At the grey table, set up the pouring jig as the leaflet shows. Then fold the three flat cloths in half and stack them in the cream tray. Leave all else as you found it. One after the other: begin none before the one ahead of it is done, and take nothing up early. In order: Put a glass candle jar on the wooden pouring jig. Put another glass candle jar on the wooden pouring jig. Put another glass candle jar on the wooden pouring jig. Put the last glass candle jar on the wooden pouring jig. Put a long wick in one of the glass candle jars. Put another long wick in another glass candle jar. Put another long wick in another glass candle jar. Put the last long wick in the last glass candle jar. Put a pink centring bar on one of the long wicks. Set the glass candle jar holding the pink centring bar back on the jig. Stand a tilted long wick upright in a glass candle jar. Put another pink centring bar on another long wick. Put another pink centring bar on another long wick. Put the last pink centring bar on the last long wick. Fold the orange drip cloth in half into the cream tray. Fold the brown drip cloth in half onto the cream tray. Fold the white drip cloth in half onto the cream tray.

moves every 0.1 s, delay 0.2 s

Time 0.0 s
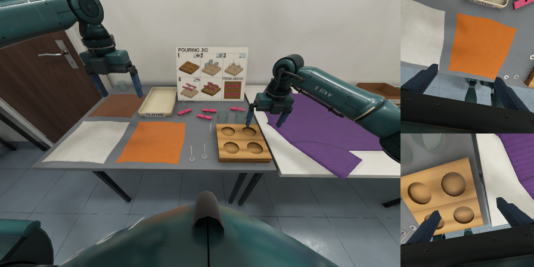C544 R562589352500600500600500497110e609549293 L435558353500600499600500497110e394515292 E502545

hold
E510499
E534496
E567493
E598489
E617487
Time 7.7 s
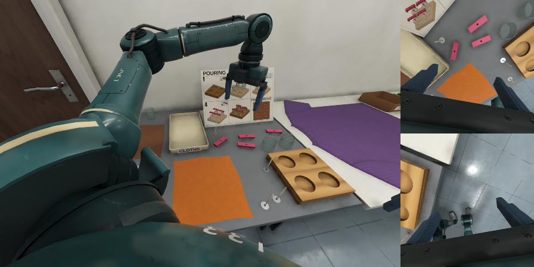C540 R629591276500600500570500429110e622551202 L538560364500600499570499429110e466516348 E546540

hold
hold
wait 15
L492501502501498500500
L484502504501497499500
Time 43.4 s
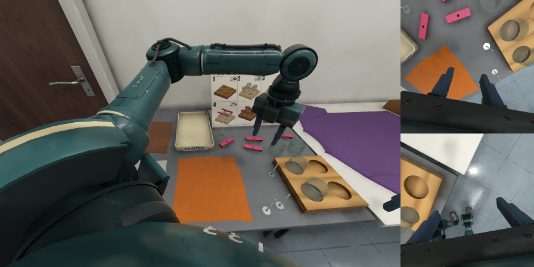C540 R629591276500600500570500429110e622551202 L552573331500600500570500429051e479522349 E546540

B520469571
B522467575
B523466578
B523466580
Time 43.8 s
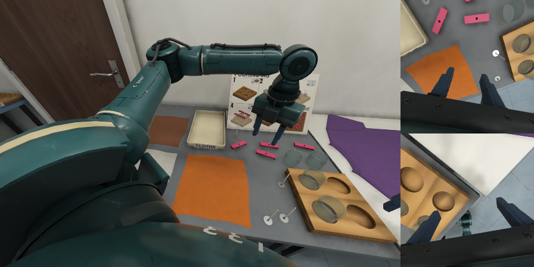C540 R629591276500600500570500429110e622551202 L551573331500600500570500429051e479522349 E546540

B523465580
B522466578
B521467576
B520469571
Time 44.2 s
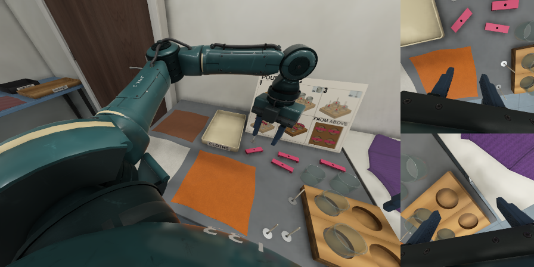C540 R629591276500600500570500429110e622551202 L551573331500600500570500429051e479522349 E546540

B519470567
B517473561
B515476553
B512480545
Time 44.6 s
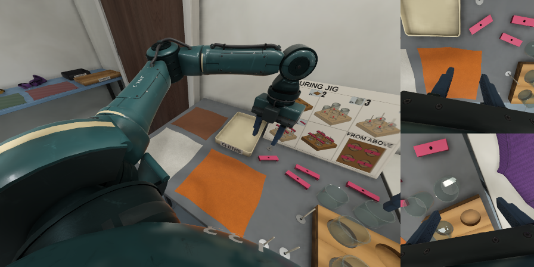C540 R629591276500600500570500429110e622551202 L551573331500600500570500429051e479522349 E546540

B509484536
B507489526
B504493516
B502497507
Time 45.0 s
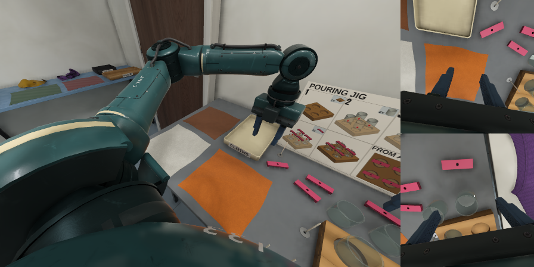C540 R629591276500600500570500429110e622551202 L551573331500600500570500429051e479522349 E546540

hold
hold
hold
E498500
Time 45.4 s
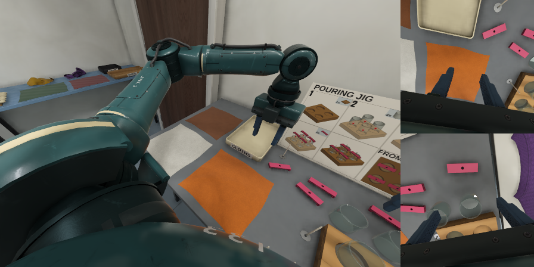C540 R629591276500600500570500429110e622551202 L551573331500600500570500429051e479522349 E546540

E484503
E456509
E422516
E391522
E370526
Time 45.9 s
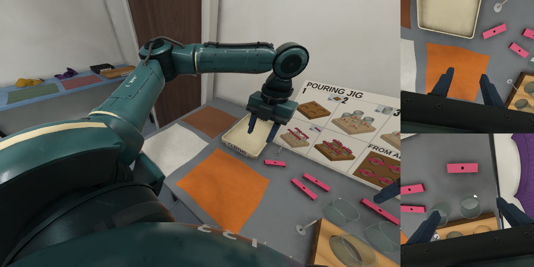C541 R624591289500600500577500437110e625550215 L541572335500600500577500437051e467522346 E540541

E363527
E370526
E389522
E420516
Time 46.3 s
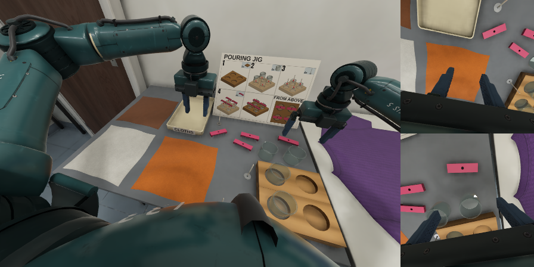C547 R575588345500600500599500486110e615548282 L480570342500600500599500486051e412520312 E509548

hold
hold
hold
hold
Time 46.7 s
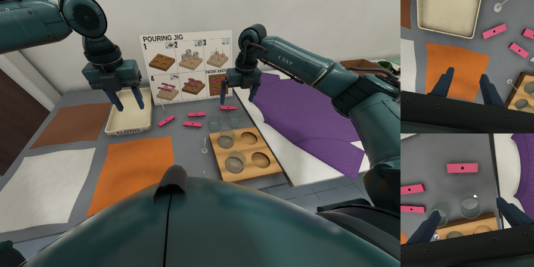C551 R533587364500600500598500520110e592547317 L445569329500600500598500520051e391519278 E489551

hold
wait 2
R501503498500500500494
R501507495500500500482
R502511491
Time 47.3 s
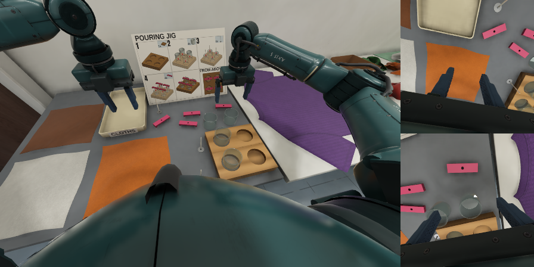C551 R532587364500600500598500521109e591547318 L444569328500600500598500521051e390518277 E488552

R503514489500500500484
R504518489
R503521490500499500494
R502522493
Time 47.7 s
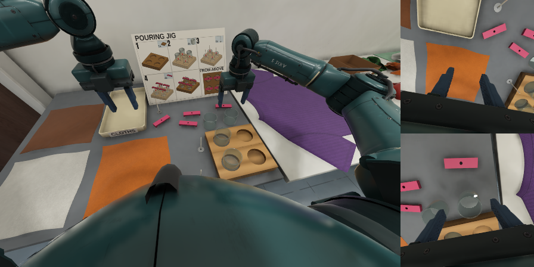C551 R533593360500600500598500521080e594550316 L444569328500600500598500521051e390518277 E488552

R502523496
R501521498
R500517500
R500513500
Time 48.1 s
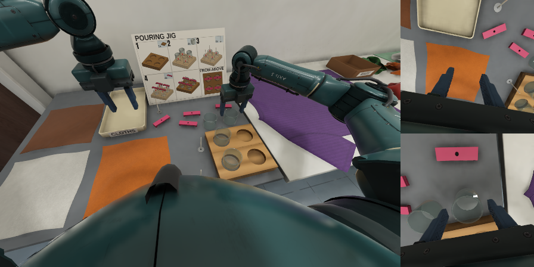C551 R534602357500600500598500522078e596554314 L444569328500600500598500521051e390518277 E488552

R500509499500500500497
R500505499
hold
R500500500
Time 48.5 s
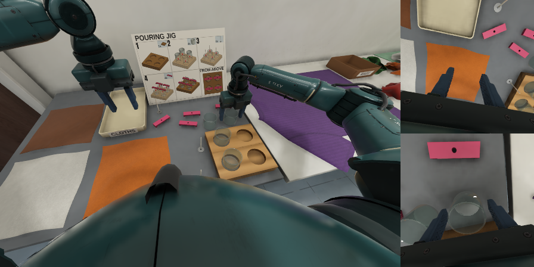C551 R534607357500600500598500522075e596555314 L444569328500600500598500521051e390518277 E488552

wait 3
R500500500500500500495
hold
hold
R500500500500500500495
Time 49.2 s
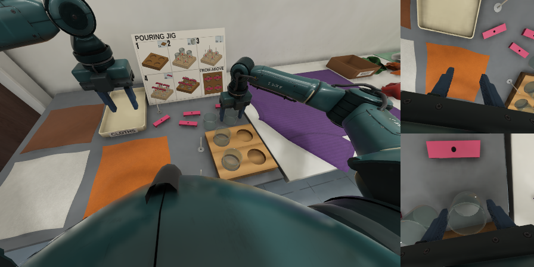C551 R534608357500600500598500522070e596555314 L444569328500600500598500521051e390518277 E488552

hold
R500500500500500500495
hold
R500500500500500500495
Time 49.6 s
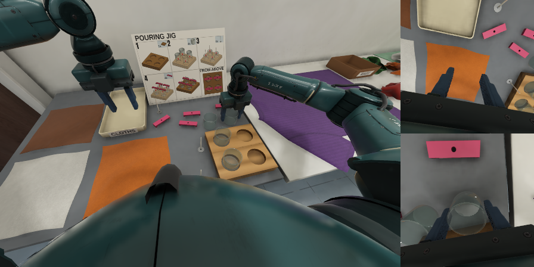C551 R534608357500600500598500522060e596555314 L444569328500600500598500521051e390518277 E488552

hold
hold
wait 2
R500493500
R501485501
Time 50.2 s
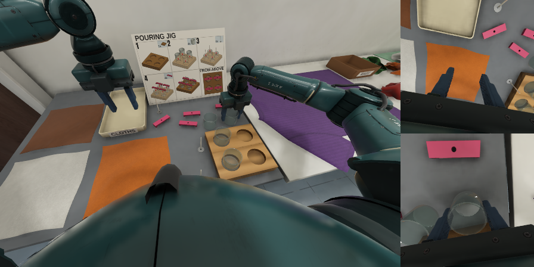C551 R534608357500600500598500522059e596555314 L444569328500600500598500521051e390518277 E488552

R501475501
R502469499
R505467493499501500500
R510469486
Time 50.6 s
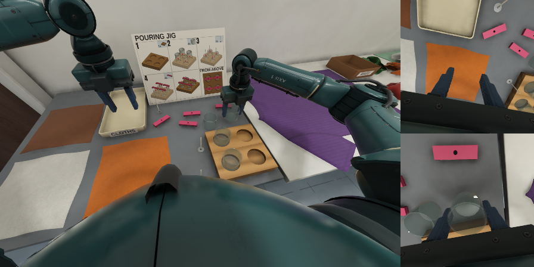C551 R534598357500600500598500522059e596552314 L444569328500600500598500521051e390518277 E488552

R515478476
R518490468
R517496464
R514498462
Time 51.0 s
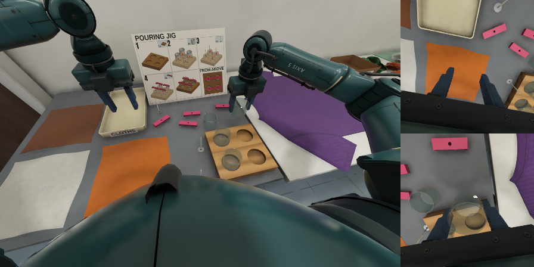C551 R540589348500600500598500521059e604548310 L444569328500600500598500521051e390518277 E488552

R511500460
R508501460
R507501459
R507501459
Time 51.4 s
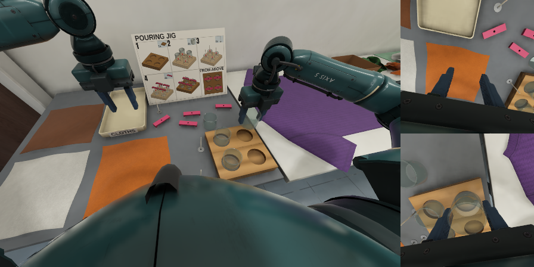C551 R546588331500600500598500521059e614547301 L444569328500600500598500521051e390518277 E488552

R507502460
R507505463
R505512473
R503519484
